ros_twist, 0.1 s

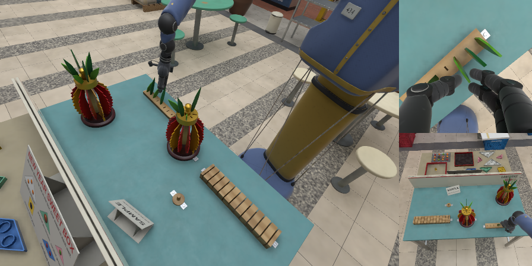R 772 -487 79, 13 -3 -99, -47 -88 -3, 12, tips 0 -18 176, 15 17 178, -15 17 178. Base. Camera 1063 436 813, -37 -54 -76, -90 43 13

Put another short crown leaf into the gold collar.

twist: {linear: {x: 0.000, y: 0.000, z: 0.000}, angular: {x: 0.00, y: 0.00, z: 0.00}}
gripper: {position: 0.011}
thumb: {thumb_x: 0.000, thumb_y: 0.019, thumb_z: -0.004}
index: {index_x: 0.000, index_y: -0.020, index_z: 0.000}
middle: {middle_x: 0.000, middle_y: -0.026, middle_z: -0.001}
cmd_vel: {linear: {x: 0.000, y: 0.000}, angular: {z: 0.00}}
